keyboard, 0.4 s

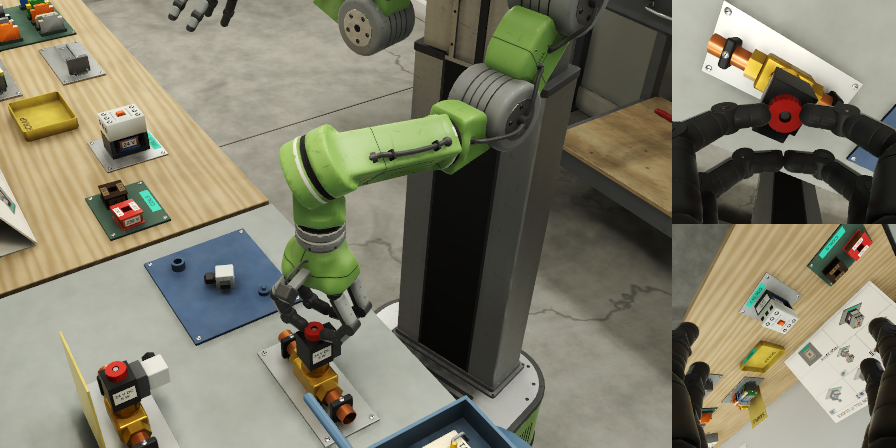R -242 558 1331, -47 86 -19, -25 -33 -91, 126, tips 18 -74 147, 18 74 147, -18 74 147, -18 -74 147. L -20 730 726, 0 100 1, -86 -1 52, 18, tips 19 17 130, 18 -17 131, -18 -7 126, -18 7 126. Base. Camera 830, 0 61 79, 100 0 0

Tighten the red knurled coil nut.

L> d7 s10 e41 x15 index 0 0 -1
